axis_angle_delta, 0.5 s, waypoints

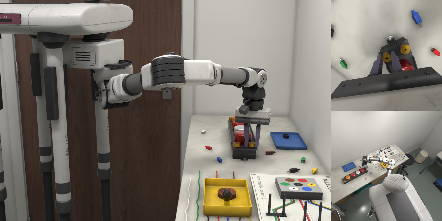R 708 85 913, 0 -1 -100, -100 0 0, 24. Base. Camera 906 -1405 1389, -31 92 -24, 95 32 0

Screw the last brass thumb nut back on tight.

position: 0.0 0.0 0.1; rotation: -0.03 0.01 1.00 5.9; gripper: 3.9
base: 0.0 0.0 0.0
